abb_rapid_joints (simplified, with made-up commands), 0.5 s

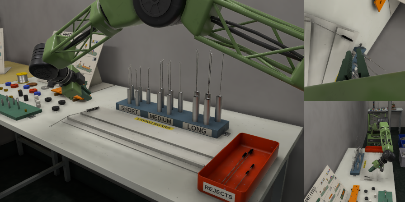R joints -10 63 56 -48 74 -11, 1119 2 857, 5 -72 -69, 63 -51 58, 14. Torso joints 562. Base. Camera 292 669 1206, 58 -74 -33, -79 -62 -1
MoveAbsJ [-9.5,63.4,56.0,-48.4,73.6,-11.2], v10, fine, tool0;
g_MoveTo 14.0;
Set_torso [561.6];
Set_base [0.0,0.0,0.0];

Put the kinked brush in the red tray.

MoveAbsJ [-9.9,72.8,35.9,-41.7,89.5,-56.3], v200, fine, tool0;
Set_base [0.0,-0.1,0.0];
